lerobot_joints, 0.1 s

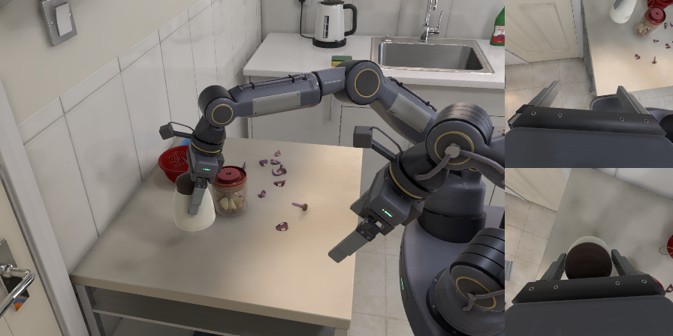R joints -29 62 0 38 -20 70 6, 657 78 1021, 31 14 -94, 43 -90 0, 84. L joints -35 -35 -14 116 -31 72 6, 309 283 1150, 53 -12 -84, -21 -98 0, 110. Torso joints 484. Base. Camera 315 846 1610, 21 -82 -53, -97 -23 -3
{"right_j1.pos": -29.4, "right_j2.pos": 62.1, "right_j3.pos": 0.5, "right_j4.pos": 38.5, "right_j5.pos": -19.9, "right_j6.pos": 69.9, "right_j7.pos": 6.2, "right_grip.pos": 77, "left_j1.pos": -34.6, "left_j2.pos": -34.8, "left_j3.pos": -14.4, "left_j4.pos": 115.8, "left_j5.pos": -30.6, "left_j6.pos": 71.9, "left_j7.pos": 5.6, "left_grip.pos": 100, "t1.pos": 483.8, "forward.pos": 0.0, "left.pos": 0.0, "turn_left.pos": 0.0}

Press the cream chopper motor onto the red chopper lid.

{"right_j1.pos": -28.8, "right_j2.pos": 56.1, "right_j3.pos": -0.3, "right_j4.pos": 42.1, "right_j5.pos": -19.8, "right_j6.pos": 71.9, "right_j7.pos": 7.2, "right_grip.pos": 68, "left_j1.pos": -34.6, "left_j2.pos": -34.8, "left_j3.pos": -14.4, "left_j4.pos": 115.8, "left_j5.pos": -30.6, "left_j6.pos": 71.8, "left_j7.pos": 5.6, "left_grip.pos": 100, "t1.pos": 483.9, "forward.pos": 0.0, "left.pos": 0.0, "turn_left.pos": 0.0}
